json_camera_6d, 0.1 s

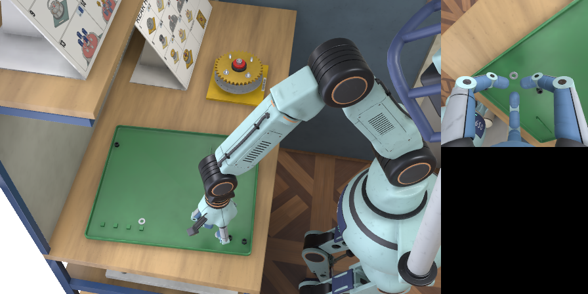R -8 211 1352, -1 59 81, -33 -76 56, 22, tips 0 -19 132, 16 10 132, -17 9 132. Base. Camera 1255, 1 -59 -81
{"arm": {"position": [-0.008, 0.211, 1.352], "rotation": [-0.945, 0.261, -0.199, -0.328, -0.763, 0.557], "gripper": 0.022, "thumb": [0.000, -0.019, 0.132], "index": [0.016, 0.010, 0.132], "middle": [-0.017, 0.009, 0.132]}, "base": [0.000, 0.000, 0.000]}

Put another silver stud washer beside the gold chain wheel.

{"arm": {"position": [-0.007, 0.213, 1.356], "rotation": [-0.945, 0.261, -0.199, -0.328, -0.763, 0.557], "gripper": 0.022, "thumb": [0.000, -0.018, 0.132], "index": [0.016, 0.009, 0.132], "middle": [-0.017, 0.009, 0.132]}, "base": [0.000, 0.000, 0.000]}
